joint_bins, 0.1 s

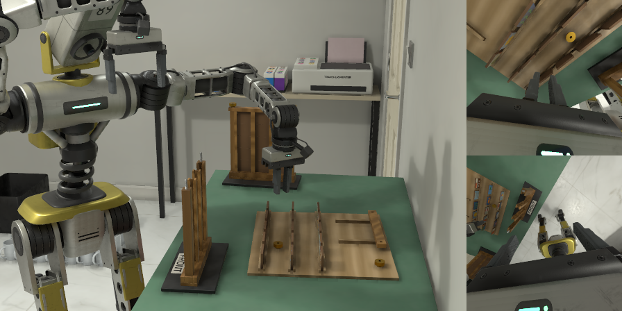R joints 143 6 -100 77 -38 98 -109, 340 31 489, 0 0 -100, 0 -100 0, 110. L joints 63 90 -73 107 -92 84 9, 331 458 143, -7 0 -100, -13 -99 1, 19. Torso joints 472. Base. Camera 1604 -609 762, -78 55 -30, 58 81 -1

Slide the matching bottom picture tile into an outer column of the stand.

128 128 128 128 128 128 128 255 127 118 128 122 124 127 118 44 128 128 128 128
